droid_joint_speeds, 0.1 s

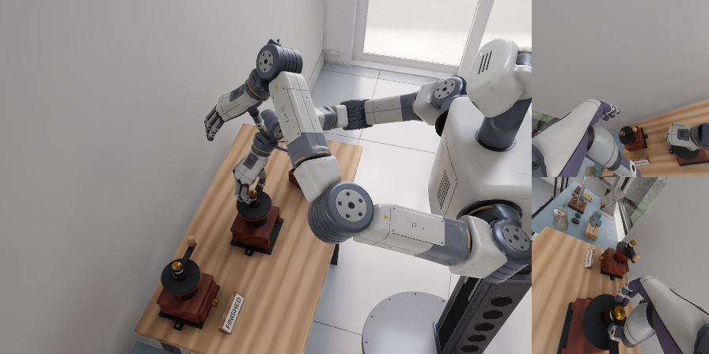R joints 46 31 -38 94 58 -76 -10, 605 -130 205, 1 1 -100, 67 74 1, 38, tips 15 20 124, 24 73 125, 6 74 125, -10 40 66, -21 39 59. L joints 111 5 -74 69 70 -98 60, 608 -48 545, 0 0 -100, -100 0 0, 96, tips 15 12 123, 21 -106 124, 4 -106 125, -13 -107 122, -28 -104 102. Torso joints 780. Base. Camera 444 772 1333, 9 -65 -76, -100 -7 -6

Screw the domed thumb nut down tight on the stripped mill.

[0.13, 0.00, -0.04, -0.23, 0.39, -0.15, -0.63, 0.60, 0.000, 0.000, 0.000, 0.000, 0.000, 0.000, 0.000, 0.000, 0.000, 0.000, 0.000, 0.000, 0.000, 0.000, 0.000, 0.00, 0.00, 0.00, 0.00, 0.00, 0.00, 0.00, 0.00, 0.000, 0.000, 0.000, 0.000, 0.000, 0.000, 0.000, 0.000, 0.000, 0.000, 0.000, 0.000, 0.000, 0.000, 0.000, 0.000, 0.000, 0.000, 0.00]
